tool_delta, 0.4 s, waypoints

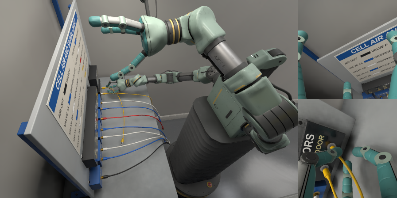R -236 822 837, -90 43 5, 43 90 -6, 23, tips 0 -19 147, 17 10 147, -17 10 147. L -89 196 352, -96 17 -20, -20 0 98, 142, tips 0 82 147, 71 -41 147, -71 -41 147. Base. Camera 1732, 6 74 67, 100 -8 0

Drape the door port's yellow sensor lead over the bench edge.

R508509497480517506499t500500500i500500500m500500500 L500500500500500500500 B500500500
